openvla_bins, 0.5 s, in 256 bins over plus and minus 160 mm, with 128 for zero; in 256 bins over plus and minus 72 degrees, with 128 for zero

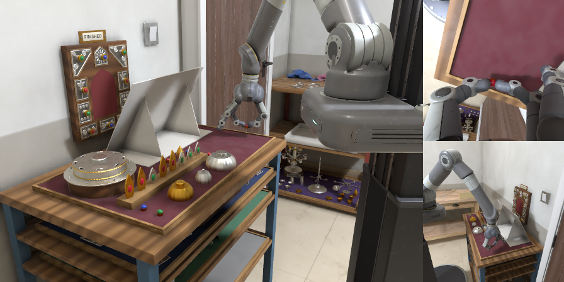R 134 -57 1431, -5 94 35, -99 -9 9, 8, tips 0 -18 158, 30 101 174, 0 13 160, -30 101 174. Base. Camera 486, 0 -94 -34

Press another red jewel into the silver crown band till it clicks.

69 123 51 128 114 123 0 128 128 128 128 128 128 128 128 128 128 128 128 128 128 128
